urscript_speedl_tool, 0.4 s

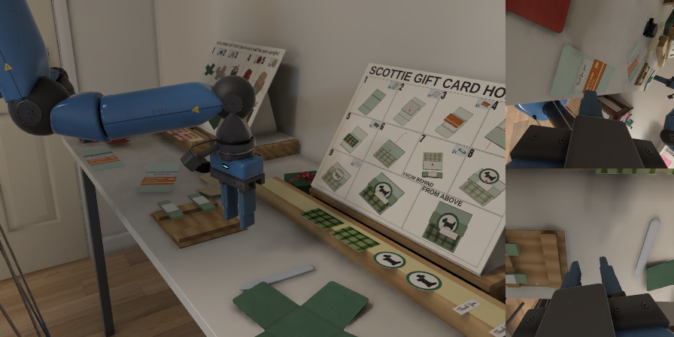R -28 384 780, 3 100 4, 68 1 -74, 35. L -497 396 1331, 51 69 -51, 49 -72 -49, 0. Base. Camera 452, 0 35 94, 100 1 0

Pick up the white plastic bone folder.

speedl(in_tool([-0.010, 0.250, -0.009, -0.03, 0.00, 0.50]), a=5) # right
rq_move(160) # right
speedl(in_tool([0.000, 0.000, 0.000, 0.00, 0.00, 0.00]), a=5) # left
rq_move(255) # left
set_base([0.000, 0.000, 0.000])
